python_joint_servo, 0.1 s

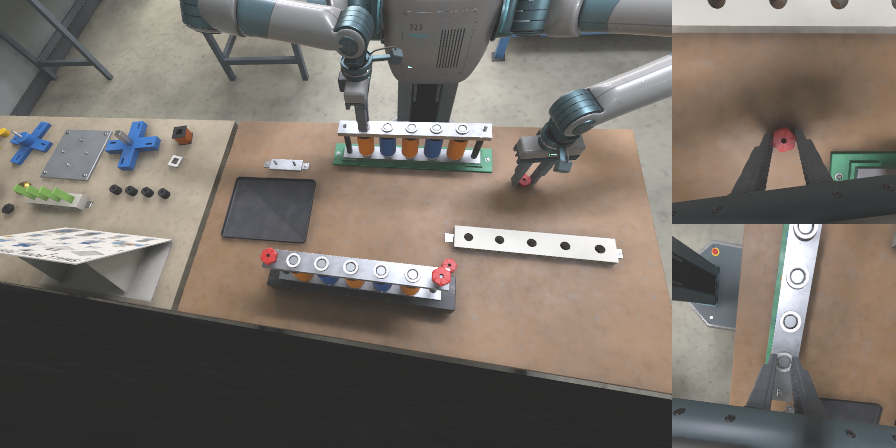R joints 132 42 -104 132 -57 82 -7, 396 -169 159, 1 0 -100, 100 1 1, 22. L joints 125 53 -124 130 -78 73 78, 456 273 21, 0 0 -100, 16 -99 0, 36. Torso joints 512. Base. Camera 964 -33 844, -36 -21 -91, -17 97 -16
right.servo_j([2.302, 0.728, -1.808, 2.303, -1.001, 1.426, -0.116])
right.gripper.move(0.022)
left.servo_j([2.176, 0.927, -2.166, 2.275, -1.354, 1.277, 1.370])
left.gripper.move(0.036)
torso.move(0.512)
base.move(0.000, 0.000, 0.000)

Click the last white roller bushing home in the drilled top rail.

right.servo_j([2.290, 0.728, -1.821, 2.309, -1.015, 1.414, -0.117])
left.servo_j([2.173, 0.926, -2.166, 2.269, -1.352, 1.278, 1.364])
left.gripper.move(0.026)
